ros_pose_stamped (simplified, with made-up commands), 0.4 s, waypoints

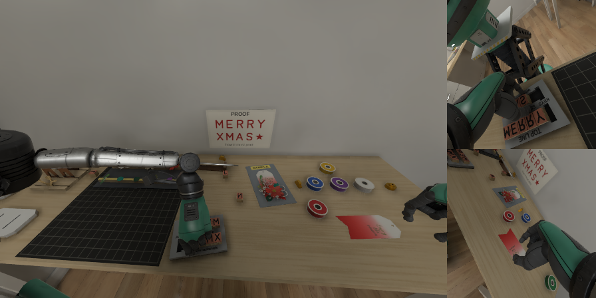R 423 -328 138, 1 0 -100, 70 71 0, 18, tips 15 24 124, 16 70 126, 6 44 74, -10 40 66, -22 39 60. L 292 178 31, 2 0 -100, 91 42 2, 19, tips 15 -23 125, 15 -70 126, 6 -43 67, -10 -41 60, -22 -40 54. Base. Head 17 29. Camera 139 27 471, 78 26 -57, 29 -95 -3
right_pose: {position: {x: 0.4232, y: -0.3277, z: 0.1377}, orientation: {x: 0.380, y: 0.925, z: 0.001, w: 0.005}}
right_gripper: {position: 0.0179}
right_thumb: {thumb_x: 0.0152, thumb_y: 0.0240, thumb_z: 0.1245}
right_index: {index_x: 0.0156, index_y: 0.0703, index_z: 0.1256}
right_middle: {middle_x: 0.0065, middle_y: 0.0436, middle_z: 0.0738}
right_ring: {ring_x: -0.0098, ring_y: 0.0402, ring_z: 0.0660}
right_little: {little_x: -0.0216, little_y: 0.0390, little_z: 0.0595}
left_pose: {position: {x: 0.2923, y: 0.1776, z: 0.0307}, orientation: {x: 0.540, y: 0.841, z: 0.006, w: 0.005}}
left_gripper: {position: 0.0190}
left_thumb: {thumb_x: 0.0149, thumb_y: -0.0227, thumb_z: 0.1248}
left_index: {index_x: 0.0152, index_y: -0.0701, index_z: 0.1260}
left_middle: {middle_x: 0.0065, middle_y: -0.0434, middle_z: 0.0669}
left_ring: {ring_x: -0.0101, ring_y: -0.0410, ring_z: 0.0599}
left_little: {little_x: -0.0218, little_y: -0.0403, little_z: 0.0542}
base: {forward: 0.0000, left: 0.0000, turn_left: 0.000}
head: {pan: 0.301, tilt: 0.499}

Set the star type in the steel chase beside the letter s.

right_pose: {position: {x: 0.4235, y: -0.3278, z: 0.1376}, orientation: {x: 0.384, y: 0.924, z: 0.000, w: 0.004}}
right_gripper: {position: 0.0183}
right_thumb: {thumb_x: 0.0150, thumb_y: 0.0238, thumb_z: 0.1245}
right_index: {index_x: 0.0155, index_y: 0.0693, index_z: 0.1256}
right_middle: {middle_x: 0.0062, middle_y: 0.0438, middle_z: 0.0738}
right_ring: {ring_x: -0.0099, ring_y: 0.0402, ring_z: 0.0657}
right_little: {little_x: -0.0214, little_y: 0.0389, little_z: 0.0596}
left_pose: {position: {x: 0.2967, y: 0.1809, z: 0.0510}, orientation: {x: 0.540, y: 0.841, z: 0.006, w: 0.005}}
left_gripper: {position: 0.0192}
left_thumb: {thumb_x: 0.0150, thumb_y: -0.0221, thumb_z: 0.1248}
left_index: {index_x: 0.0153, index_y: -0.0725, index_z: 0.1260}
left_middle: {middle_x: 0.0065, middle_y: -0.0434, middle_z: 0.0729}
left_ring: {ring_x: -0.0101, ring_y: -0.0399, ring_z: 0.0649}
left_little: {little_x: -0.0215, little_y: -0.0394, little_z: 0.0593}
base: {forward: 0.0000, left: 0.0001, turn_left: 0.000}
